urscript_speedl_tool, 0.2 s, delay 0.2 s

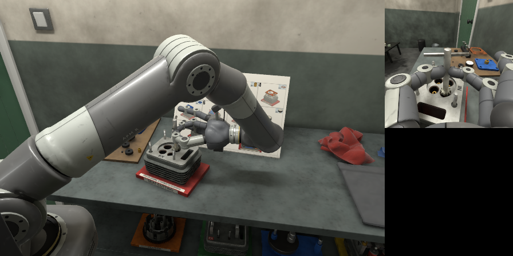R -55 459 743, -97 8 24, 24 0 97, 4, tips 0 -18 159, 30 97 175, 0 9 161, -30 106 171. Base. Camera 622, 0 52 86, 100 0 0

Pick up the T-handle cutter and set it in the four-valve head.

speedl(in_tool([0.000, 0.000, 0.000, 0.00, 0.00, 0.00]), a=5)
rq_move(2)
set_thumb([0.000, -0.073, -0.017])
set_index([0.000, 0.026, -0.022])
set_middle([0.000, 0.052, -0.009])
set_ring([0.000, 0.000, 0.000])
set_base([0.001, 0.000, 0.01])
